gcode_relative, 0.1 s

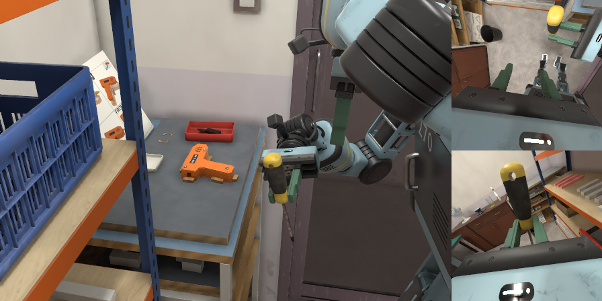R 365 63 1075, 16 98 -13, 95 -19 -24, 25. L 284 102 1227, 8 28 -96, -17 -94 -29, 56. Base. Camera 399 777 1571, 9 -87 -49, -100 -10 0

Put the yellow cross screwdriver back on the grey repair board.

T1 G91 G1 X15.8 Y-16.2 Z-4.8 A-4.5 B5.0 C-1.3 S0.1
T2 G91 G1 X-0.8 Y0.9 Z0.8
